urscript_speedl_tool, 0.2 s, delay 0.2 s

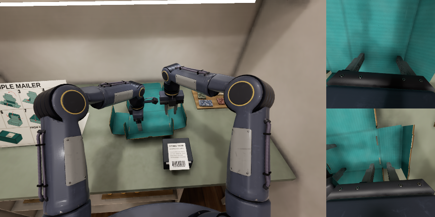R 39 557 514, 0 100 -4, 100 0 9, 33. L -124 630 506, 0 100 0, 9 0 -100, 88. Base. Head -4 46. Camera 1505, 0 72 69, 100 0 0

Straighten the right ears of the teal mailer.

speedl(in_tool([0.246, 0.001, 0.017, -0.01, 0.41, -0.01]), a=5) # right
rq_move(172) # right
speedl(in_tool([0.000, -0.002, 0.001, 0.00, 0.00, 0.00]), a=5) # left
rq_move(50) # left
set_base([0.000, 0.000, 0.00])
set_head([0.00, 0.00])
